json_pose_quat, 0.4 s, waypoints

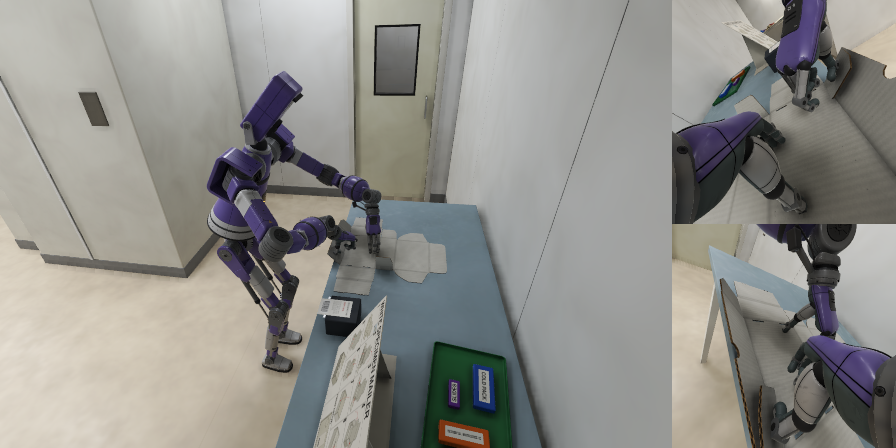R 419 -49 27, 1 1 -100, 72 70 1, 31, tips 16 15 107, 16 79 107, 6 43 74, -10 40 66. L 520 40 17, 1 0 -100, -22 98 -1, 85, tips 16 2 125, 21 -97 126, 4 -100 125, -12 -100 122. Base. Camera 675 -1299 995, -19 82 -54, 98 20 -4
{"right": {"position": [0.419, -0.049, 0.027], "rotation": [0.003, 0.390, 0.921, 0.005], "gripper": 0.031, "thumb": [0.016, 0.015, 0.107], "index": [0.016, 0.079, 0.107], "middle": [0.006, 0.043, 0.074], "ring": [-0.010, 0.040, 0.066]}, "left": {"position": [0.520, 0.040, 0.017], "rotation": [0.006, -0.111, 0.994, -0.002], "gripper": 0.085, "thumb": [0.016, 0.002, 0.125], "index": [0.021, -0.097, 0.126], "middle": [0.004, -0.100, 0.125], "ring": [-0.012, -0.100, 0.122]}, "base": [0.000, 0.000, 0.000]}

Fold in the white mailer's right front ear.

{"right": {"position": [0.426, -0.065, 0.080], "rotation": [-0.001, 0.467, 0.884, 0.001], "gripper": 0.030, "thumb": [0.016, 0.015, 0.108]}, "left": {"position": [0.517, 0.044, 0.002], "rotation": [0.000, -0.111, 0.994, 0.002], "gripper": 0.088, "thumb": [0.015, 0.003, 0.125], "middle": [0.004, -0.101, 0.126]}}
